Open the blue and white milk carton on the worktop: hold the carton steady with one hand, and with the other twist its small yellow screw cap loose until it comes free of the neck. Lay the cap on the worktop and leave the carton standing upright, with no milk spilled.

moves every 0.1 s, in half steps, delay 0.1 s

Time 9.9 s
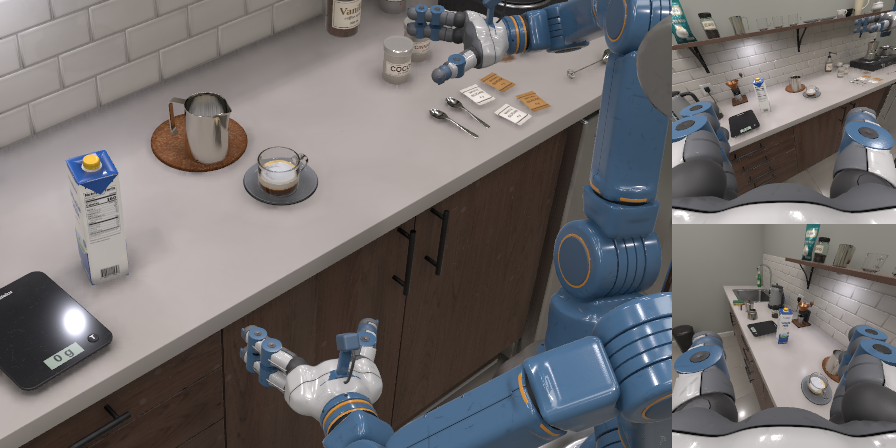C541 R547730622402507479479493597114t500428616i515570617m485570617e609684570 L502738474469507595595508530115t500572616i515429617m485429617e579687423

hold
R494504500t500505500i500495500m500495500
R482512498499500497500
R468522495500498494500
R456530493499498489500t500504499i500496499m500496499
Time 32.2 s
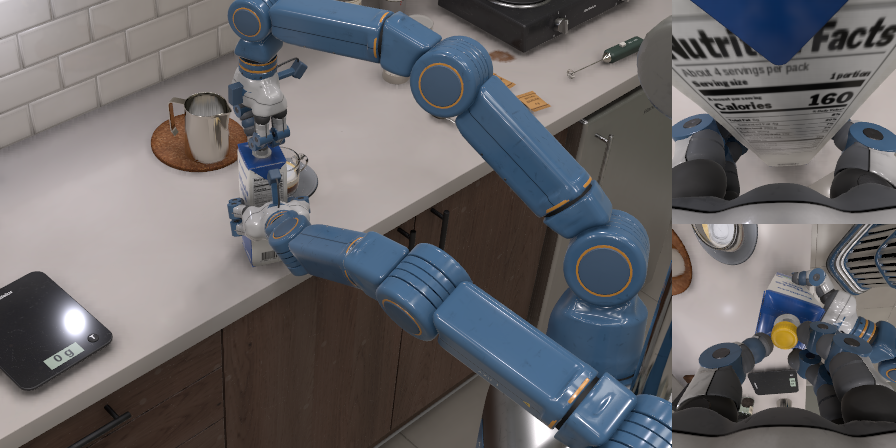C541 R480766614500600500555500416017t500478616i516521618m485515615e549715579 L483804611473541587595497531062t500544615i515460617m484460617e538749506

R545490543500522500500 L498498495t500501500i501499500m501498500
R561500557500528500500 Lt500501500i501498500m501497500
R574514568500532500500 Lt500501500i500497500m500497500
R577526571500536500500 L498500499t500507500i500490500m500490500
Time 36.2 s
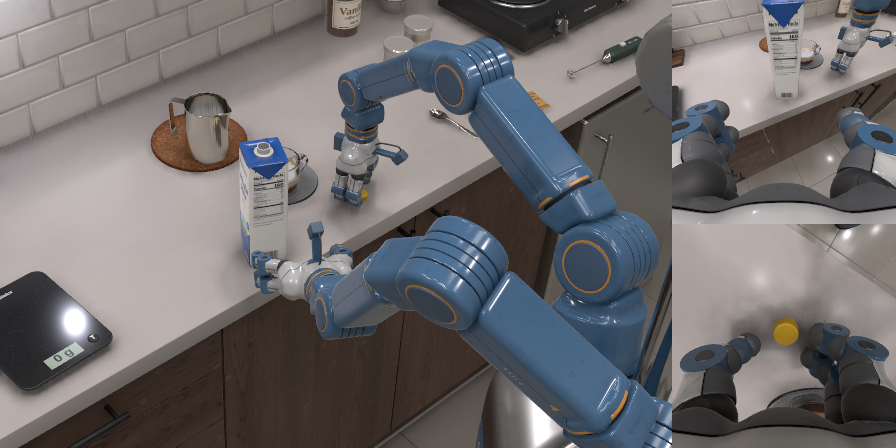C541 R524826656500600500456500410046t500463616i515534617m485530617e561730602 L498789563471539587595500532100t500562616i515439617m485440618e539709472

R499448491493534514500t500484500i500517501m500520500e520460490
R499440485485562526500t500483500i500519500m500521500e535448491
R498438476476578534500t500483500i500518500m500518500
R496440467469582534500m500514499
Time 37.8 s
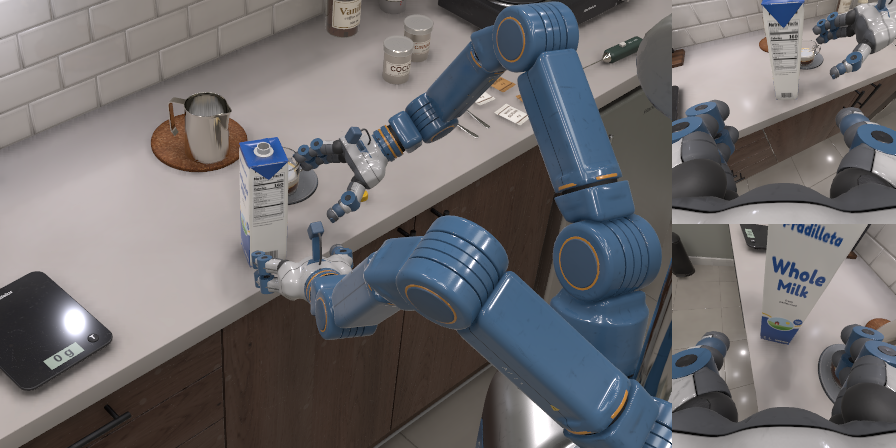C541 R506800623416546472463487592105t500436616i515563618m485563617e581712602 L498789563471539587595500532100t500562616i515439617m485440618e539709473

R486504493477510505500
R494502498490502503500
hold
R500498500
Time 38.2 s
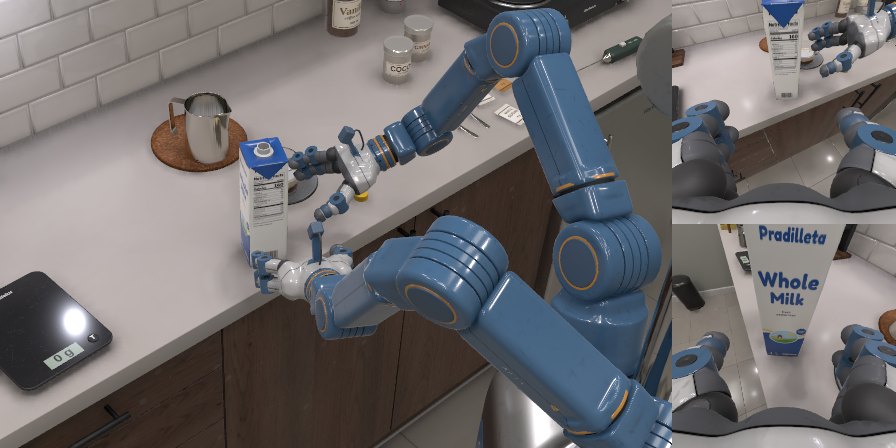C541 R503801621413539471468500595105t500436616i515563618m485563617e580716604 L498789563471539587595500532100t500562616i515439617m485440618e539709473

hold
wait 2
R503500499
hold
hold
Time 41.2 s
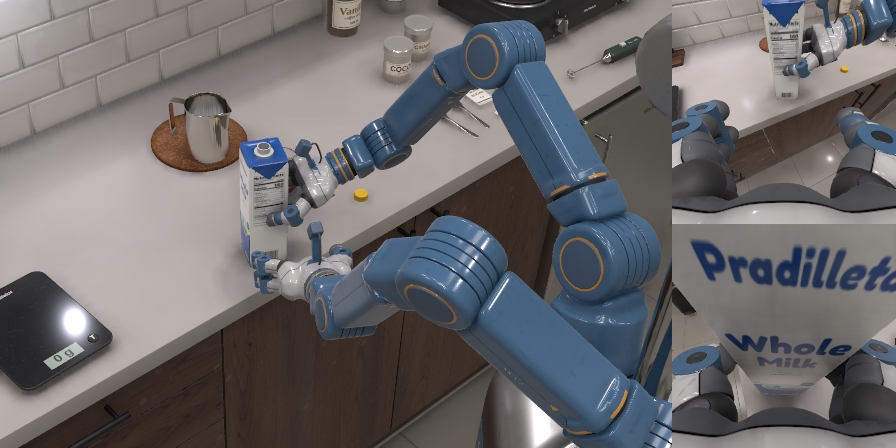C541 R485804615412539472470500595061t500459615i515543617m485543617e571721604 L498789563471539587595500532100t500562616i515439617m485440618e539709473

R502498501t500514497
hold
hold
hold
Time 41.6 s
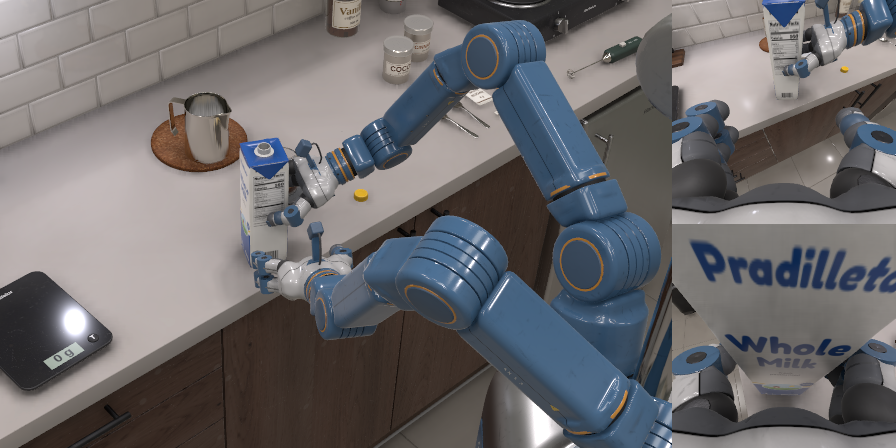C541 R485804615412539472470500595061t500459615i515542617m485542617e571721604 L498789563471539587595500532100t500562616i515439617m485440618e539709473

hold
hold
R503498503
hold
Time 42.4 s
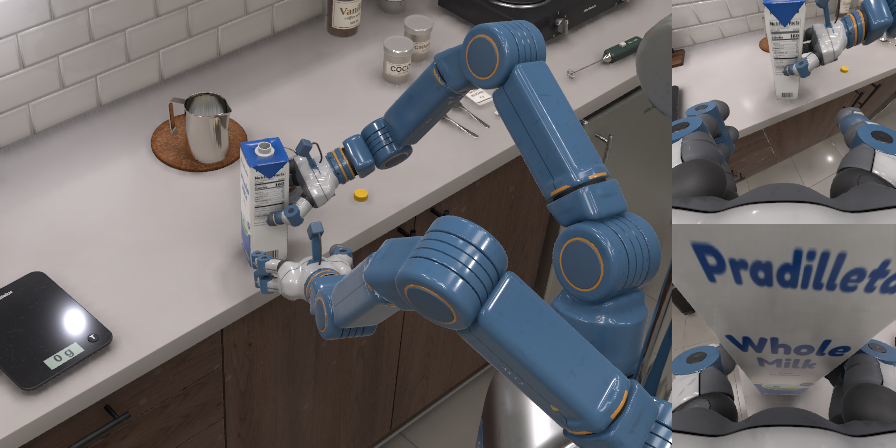C541 R486804616412539472470500595061t500459615i515542617m485542617e571721604 L498789563471539587595500532100t500562616i515439617m485440618e539709473

R490482499
R477478494
R463478490
R451480488
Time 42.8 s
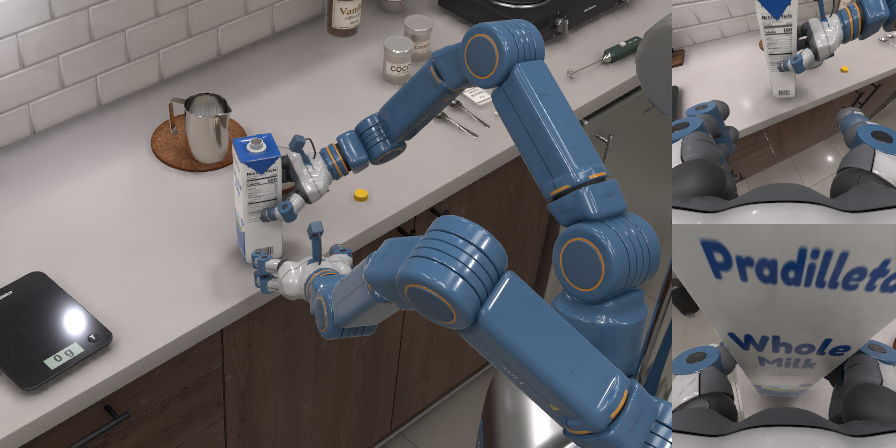C541 R481801615412539472470500595061t500459615i514543617m484542617e569720602 L498789563471539587595500532100t500562616i515439617m485440618e539709473

R439484486
R429490484
R422494482
R415494482
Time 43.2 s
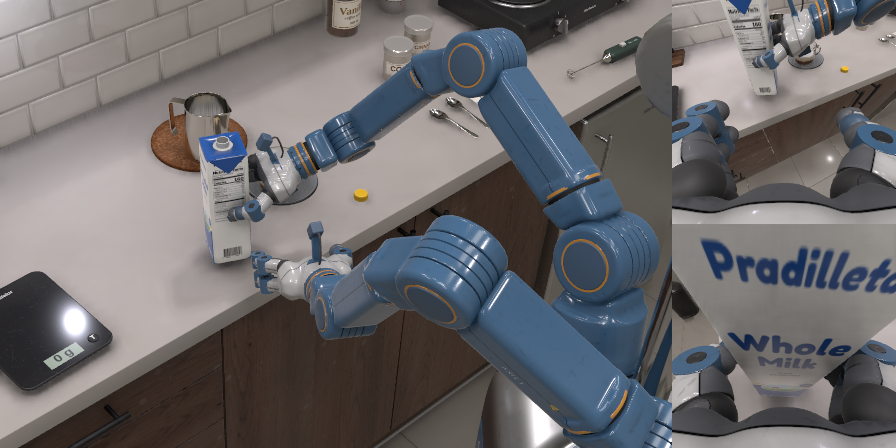C541 R467799612412539472470500595061t500459615i514543617m484542617e564722601 L498789563471539587595500532100t500562616i515439617m485440618e539709473

R413494481i503488498m502488498
R413494481
R416496480
R417496482
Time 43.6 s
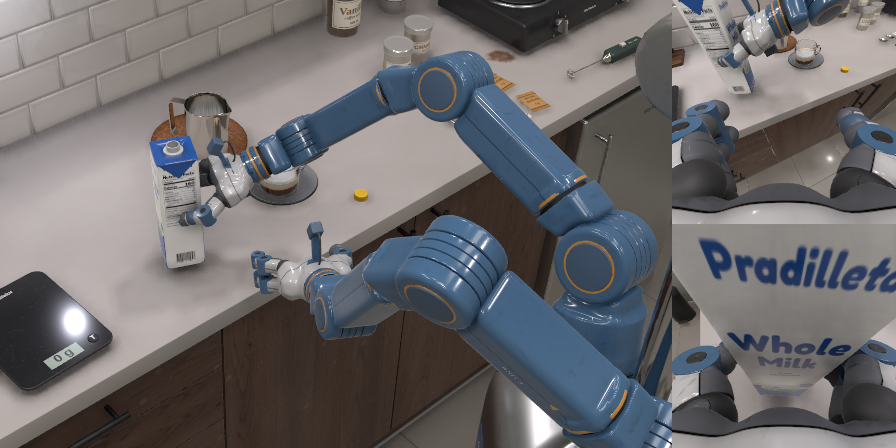C541 R448799608412539472469500595061t500459615i514543617m484542617e553731597 L498789563471539587595500532100t500562616i515439617m485440618e539709473

R419496483
R425496485
R435496486
R446496490
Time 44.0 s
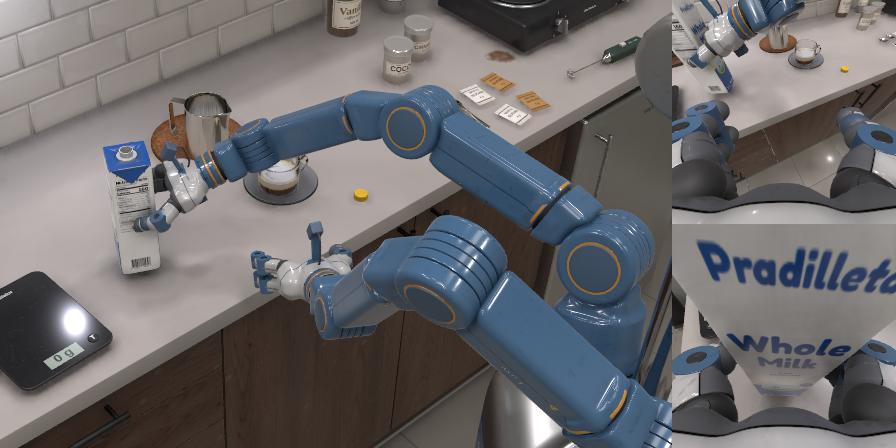C541 R428800604413540472469500595061t500459615i514543617m484542617e539746588 L498789563471539587595500532100t500562616i515439617m485440618e539709473

R456496491
R470500494
R480502495
R492506499499502502500
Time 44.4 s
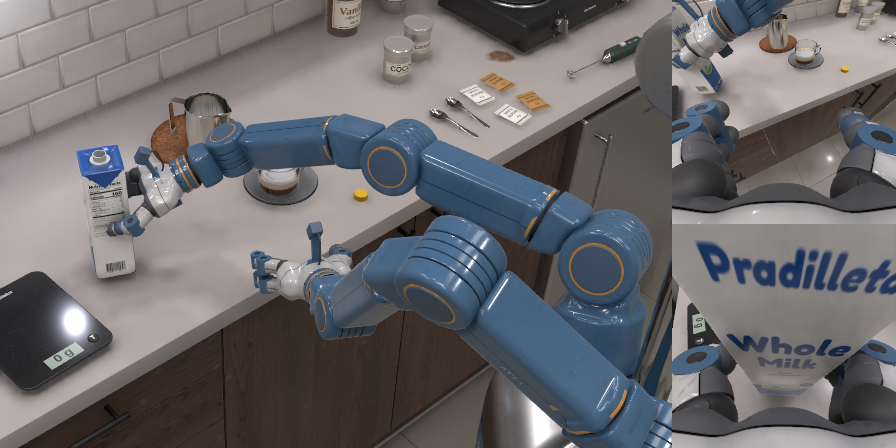C541 R421801602413540472470500595061t500459615i514543617m484542617e535754584 L498789563471539587595500532100t500562616i515439617m485440618e539709473

R500508500
R504510501
R502508501
hold
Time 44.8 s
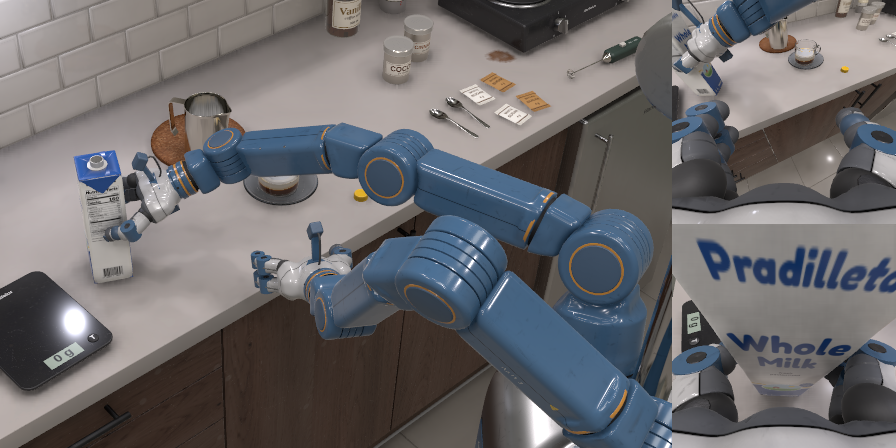C541 R420803602412539473470500595061t500459615i514543617m484542617e534759583 L498789563471539587595500532100t500562616i515439617m485440618e539709473

R503498499
hold
hold
hold
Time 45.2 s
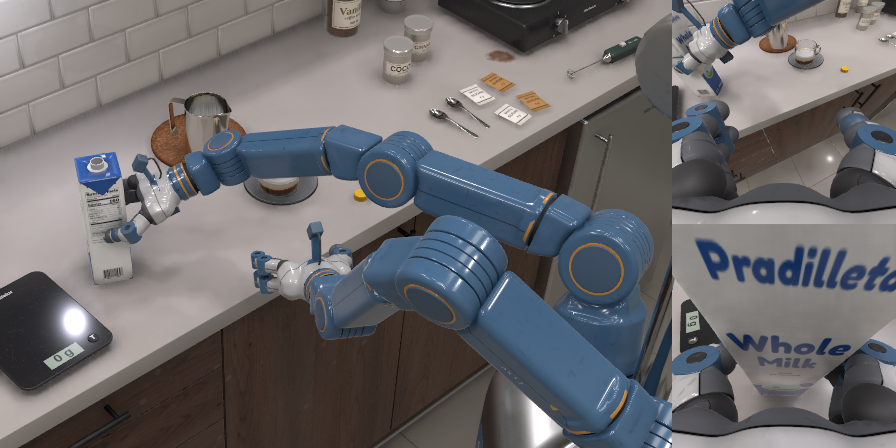C541 R420804602412539473470500596061t500459615i515542617m484542617e534760583 L498789563471539587595500532100t500562616i515439617m485440618e539709473

hold
R500498500t500507499i501494499m501494499
Rt500499500i500499500m500499500
Ri500501500m500501500
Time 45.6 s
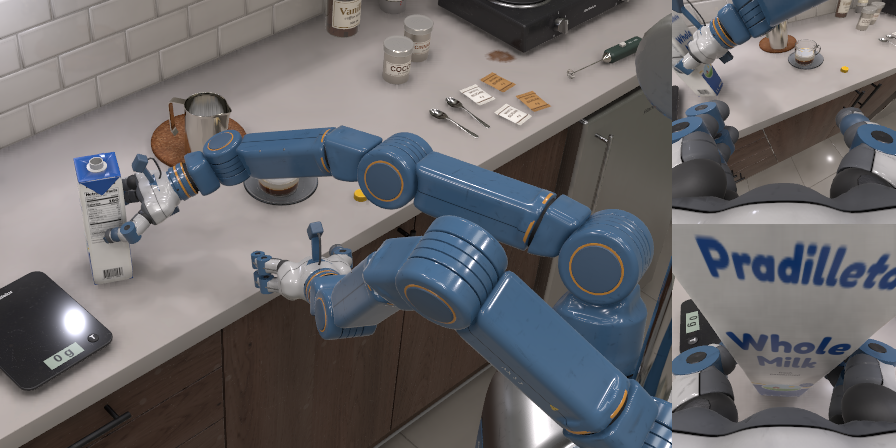C541 R420804602412539473470500595062t500458615i515543617m484543617e534760583 L498789563471539587595500532100t500562616i515439617m485440618e539709473

Rt500499500i500502500m500502500
Rt500499500i500502500m500502500
Rt500498500i500503500m500503500
Rt500491500i501509500m500509500
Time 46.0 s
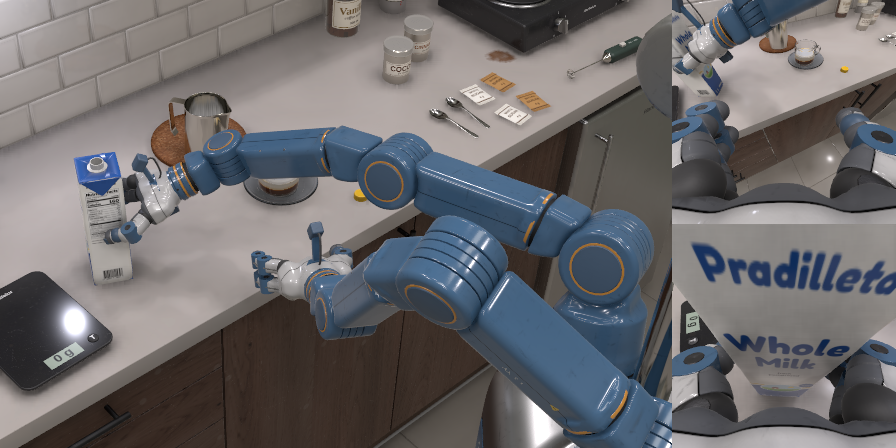C541 R420804602412539473470500595066t500455615i514545617m484544617e534760583 L498789563471539587595500532100t500562616i515439617m485440618e539709473

Rt500485500i501512500m501511500
Rt500485500i501509500
Rt500492500
Rt500498500
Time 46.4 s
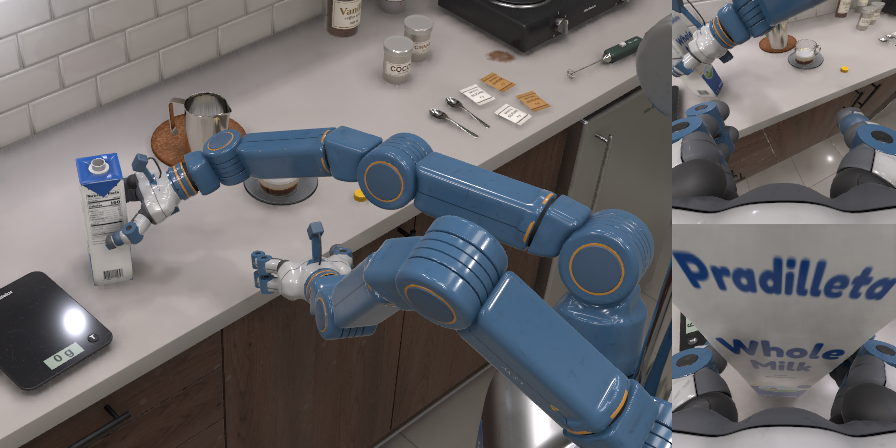C541 R420804602412539473470500596089t500442616i515554618m485554617e534760583 L498789563471539587595500532100t500562616i515439617m485440618e539709473

Rt500502500
R512498502t500496500i500506500m500506500
R527496507t500494500i500508500m500508500
R547490516e527432526
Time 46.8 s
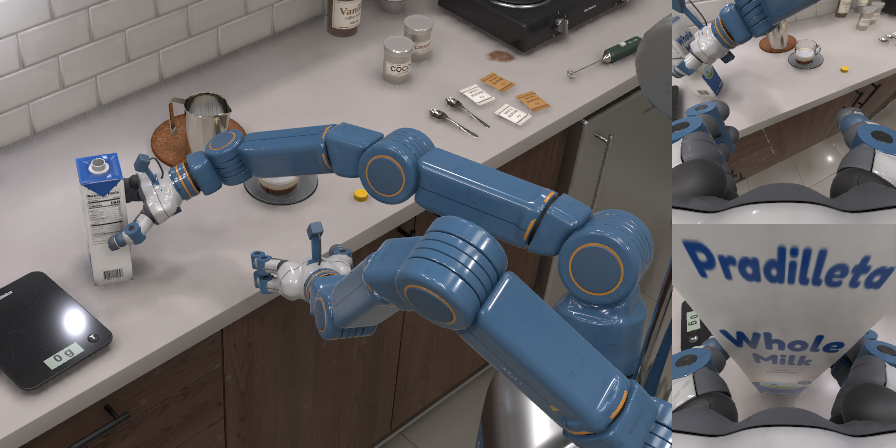C541 R422804602412539473470500596094t500441616i515557618m485557617e535758584 L498789563471539587595500532100t500562616i515439617m485440618e539709473

R571486522
R585478525
R585468523
R583462524
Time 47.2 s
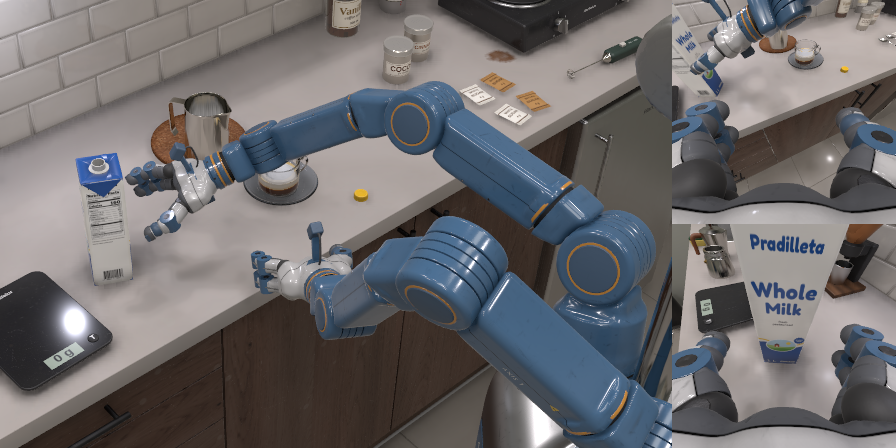C541 R437800607412539473471500596104t500436616i515563618m485563617e543741591 L498789563471539587595500532100t500562616i515439617m485440618e539709472

R581458523
R578454525
R574450523
R563452519
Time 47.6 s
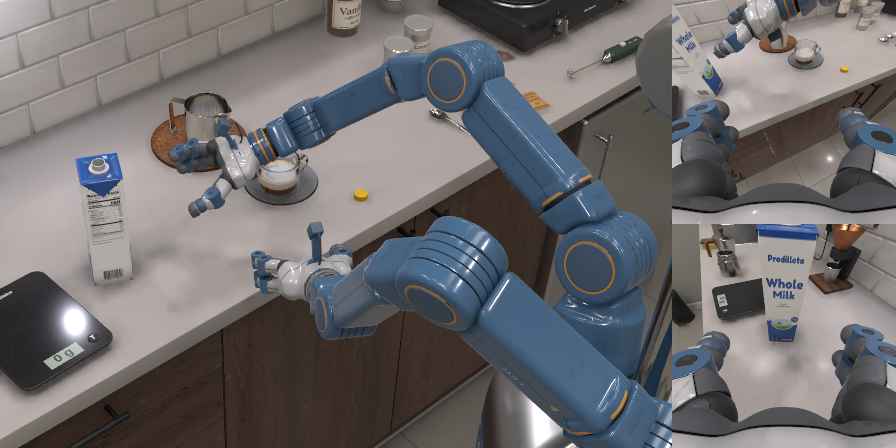C541 R455791613412539473471500596104t500436616i515563618m485563617e556726596 L498789563471539587595500532100t500562616i515439617m485440618e539709472

R546462514
R526478509
R511492504
hold
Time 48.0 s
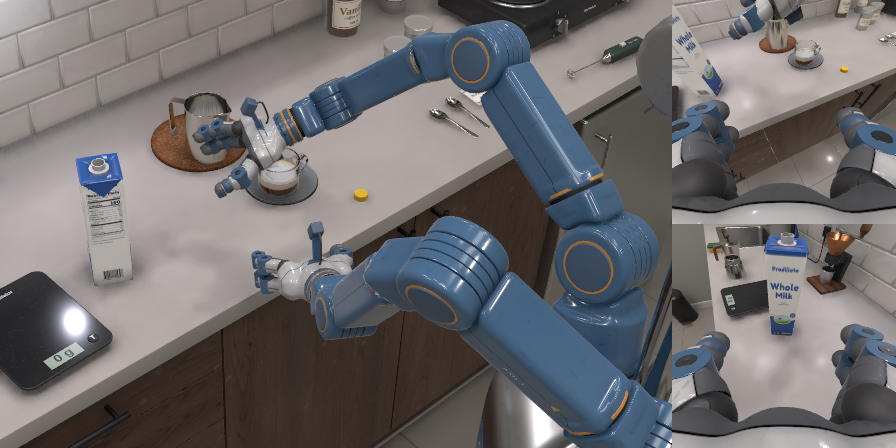C541 R463784615412539473471500596104t500436616i515563618m485563617e564717597 L498789563471539587595500532100t500562616i515439617m485440618e539709472

hold
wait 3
R498500499
hold
hold
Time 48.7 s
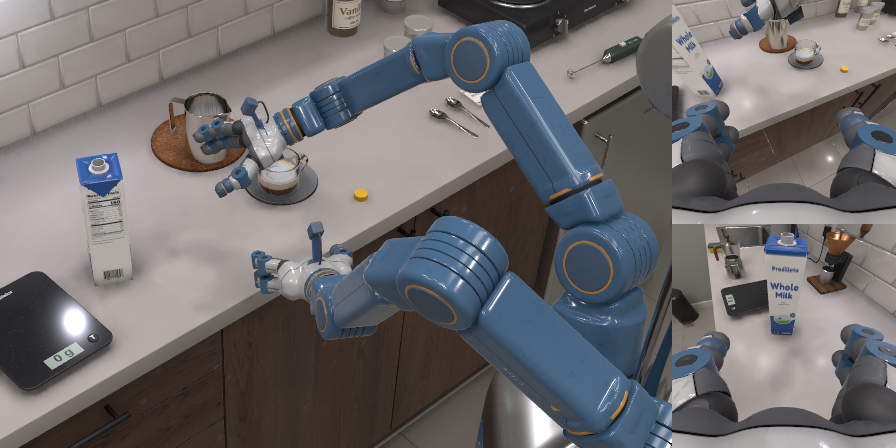C541 R463784615412539473470500595104t500436616i515563618m485563617e564717597 L498789563471539587595500532100t500562616i515439617m485440618e539709472

hold
hold
hold
hold
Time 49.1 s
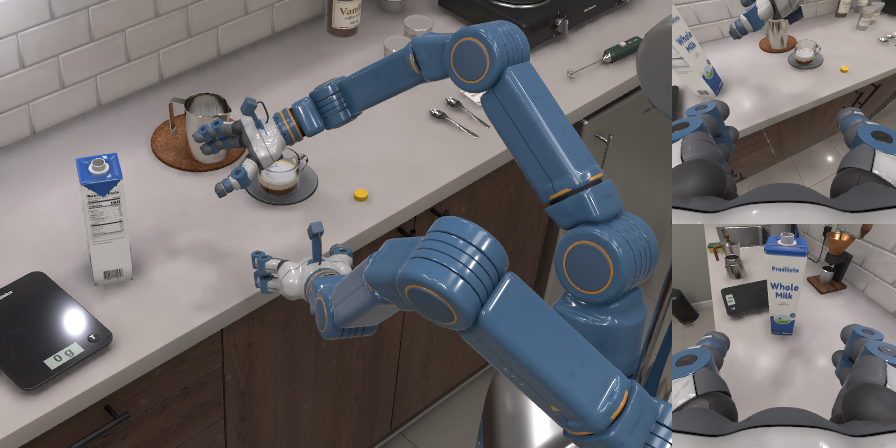C541 R463784615412539473470500596104t500436616i515563618m485563617e564717597 L498789563471539587595500532100t500562616i515439617m485440618e539709472

hold
hold
hold
hold
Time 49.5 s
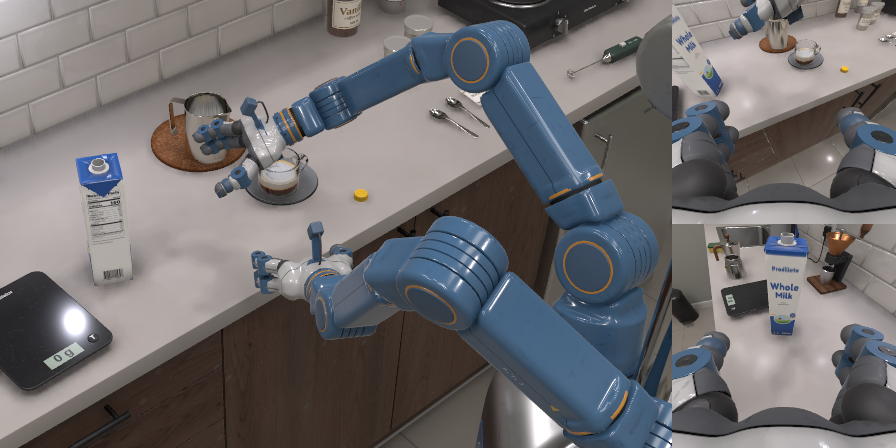C541 R463784615412539473470500596104t500436616i515563618m485563617e564717597 L498789563471539587595500532100t500562616i515439617m485440618e539709472

done
